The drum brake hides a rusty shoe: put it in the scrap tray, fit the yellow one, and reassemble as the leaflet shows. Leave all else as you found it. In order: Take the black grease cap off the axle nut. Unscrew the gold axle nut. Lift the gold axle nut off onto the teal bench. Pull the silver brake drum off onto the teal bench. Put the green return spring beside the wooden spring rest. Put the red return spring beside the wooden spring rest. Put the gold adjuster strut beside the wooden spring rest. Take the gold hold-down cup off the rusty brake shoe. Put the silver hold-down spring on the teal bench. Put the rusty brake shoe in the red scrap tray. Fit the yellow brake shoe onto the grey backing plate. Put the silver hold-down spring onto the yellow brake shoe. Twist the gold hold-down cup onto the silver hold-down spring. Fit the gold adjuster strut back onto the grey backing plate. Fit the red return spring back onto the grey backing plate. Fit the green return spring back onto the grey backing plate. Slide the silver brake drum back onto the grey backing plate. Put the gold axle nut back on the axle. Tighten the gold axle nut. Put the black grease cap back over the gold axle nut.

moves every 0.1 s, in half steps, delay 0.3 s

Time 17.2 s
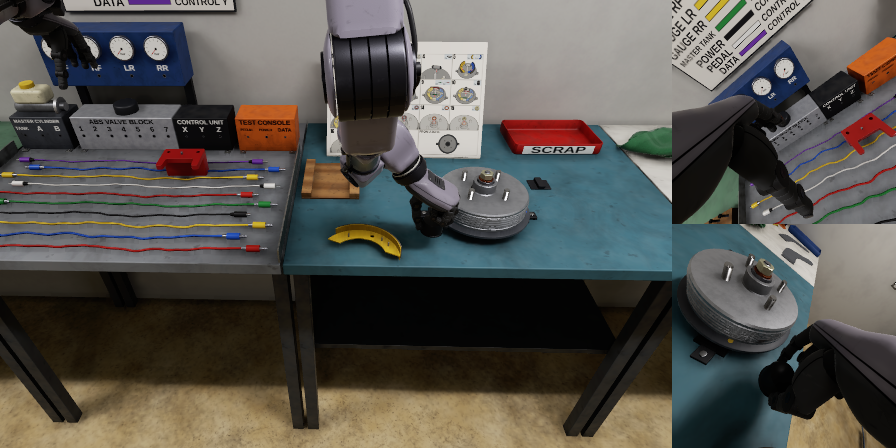C539 R545646428500600500599500489023t513520624i523571625m505545563r488542556l472539551e506544369 L362583480500600500500500400096t515512623i526395624m505394625r484394622l460398603e359542375

R500516500
hold
R500502500
hold
hold
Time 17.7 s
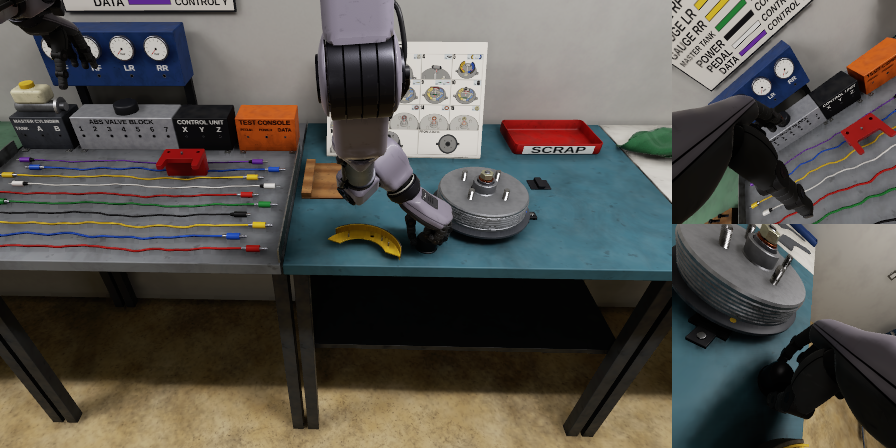C539 R544654427500600500599500486023t515520624i523571625m505545562r488543555l472540550e505547376 L362584480500600500500500400096t515512623i526395624m505394625r484394622l460398603e359542375

R500500500t503517497i499484496
R500498500t499500500i500499500
Rt500499500i500501500
hold
Rt501500500i500501500
R500494500
R500474500t500496500i500504500m500500501r500500501
R504452502500502500500t500494500i501506500m500499505r500498505l500499504
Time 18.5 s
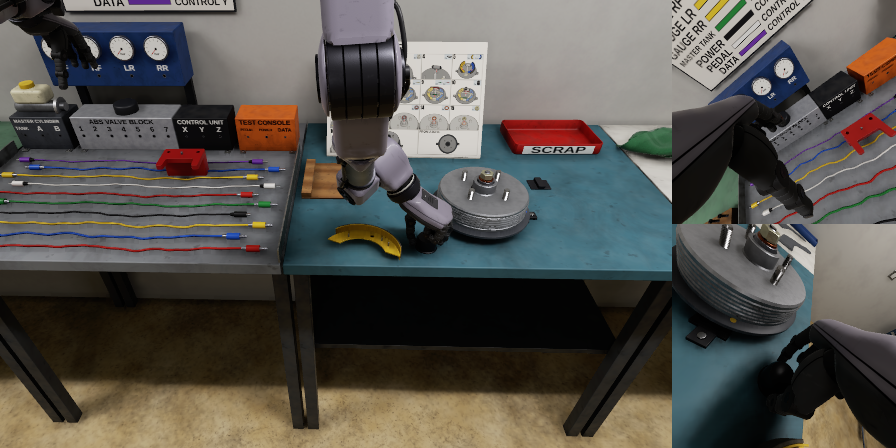C539 R544654427500600500599500486026t514518625i523573626m505545562r488543555l472540550e505547376 L362584480500600500500500400096t515512623i526395624m505394625r484394622l460398603e359542375

R516434511500512500500t500496500i500504500m500498507r500499505l501497505
R531428524500522500500t500499500m500498507r500499505l501498506
R543428537500532500500t500501500m500500506r500499505l500499505
R553434543499540498500m500501505r500499505
R560444550499546498500t500501500r500499504l500500502
